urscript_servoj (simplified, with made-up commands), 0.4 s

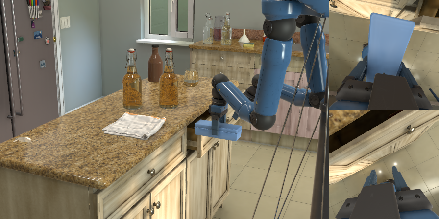R joints 16 -22 123 3 -73 -2, 391 -291 863, 47 -7 -88, -23 -97 -4, 46. L joints -35 3 107 0 -110 37, 380 4 881, 0 0 -100, 4 -100 0, 82. Torso joints 724. Base. Camera -353 1861 1579, 46 -84 -29, -88 -48 0
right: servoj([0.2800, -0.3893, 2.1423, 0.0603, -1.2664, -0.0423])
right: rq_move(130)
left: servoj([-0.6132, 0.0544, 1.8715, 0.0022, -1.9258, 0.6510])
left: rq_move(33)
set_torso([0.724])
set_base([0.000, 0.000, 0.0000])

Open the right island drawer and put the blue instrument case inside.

right: servoj([0.5430, -0.1251, 1.8643, 0.2903, -1.4894, -0.4511])
left: servoj([-0.6137, 0.0518, 1.8776, 0.0025, -1.9286, 0.6516])
left: rq_move(59)
set_base([0.000, 0.000, -0.0001])
